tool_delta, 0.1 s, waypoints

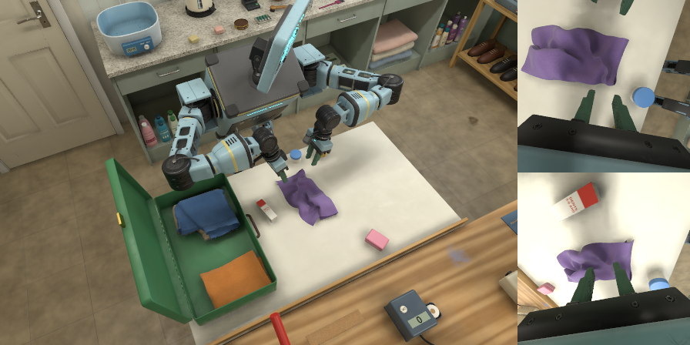R 58 1127 788, 31 95 -9, -45 23 86, 34. L 180 1136 876, -21 96 -18, -46 6 88, 32. Base. Camera 1240, -2 81 58, 100 3 0

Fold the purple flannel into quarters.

R515474503496500483503 L506512499502496480503 B500500500
